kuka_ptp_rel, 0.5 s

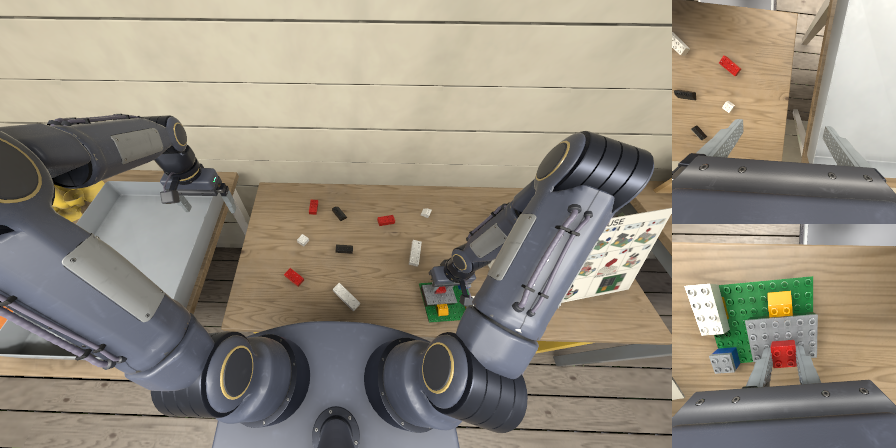R joints 14 46 -19 123 -53 5 20, 327 -326 52, 1 0 -100, -10 100 0, 30. L joints 1 18 -14 98 -17 60 -6, 437 344 308, 0 0 -100, 0 100 0, 110. Torso joints 575. Base. Camera 43 2 836, 55 1 -83, 2 -100 0

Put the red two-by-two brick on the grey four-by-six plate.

R: PTP_REL {A1 -0.10, A2 0.02, A3 -0.12, A4 0.06, A5 -0.01, A6 -0.11, A7 0.05}
R: GRIP(41.3)
L: PTP_REL {A1 0.02, A2 -0.05, A3 -0.01, A4 0.07, A5 0.00, A6 -0.04, A7 -0.02}
